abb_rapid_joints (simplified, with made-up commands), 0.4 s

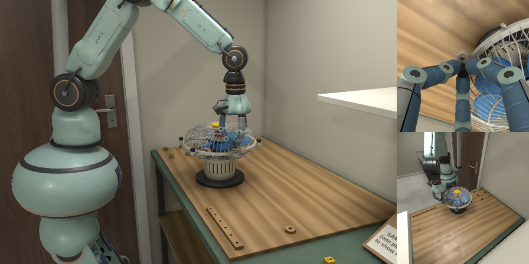R joints 28 27 102 3 47 -120, 436 -231 193, -1 0 -100, 0 100 0, 8, tips 0 -11 146, 10 6 146, -11 6 146. Torso joints 307. Base. Camera 18 -1115 494, 31 91 -27, 94 -33 -3
MoveAbsJ [27.7,26.8,101.6,3.4,47.1,-119.7], v10, fine, tool0;
g_MoveTo 8.1;
Set_thumb [0.0,-11.5,146.0];
Set_index [10.3,6.0,145.9];
Set_middle [-11.0,6.4,146.0];
Set_torso [306.6];
Set_base [0.0,0.0,0.0];

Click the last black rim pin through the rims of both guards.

MoveAbsJ [27.8,27.4,102.1,3.7,46.0,-120.1], v20, fine, tool0;
g_MoveTo 11.1;
Set_thumb [0.0,8.1,134.2];
Set_index [-14.3,-8.2,127.1];
Set_middle [13.3,-9.2,127.9];
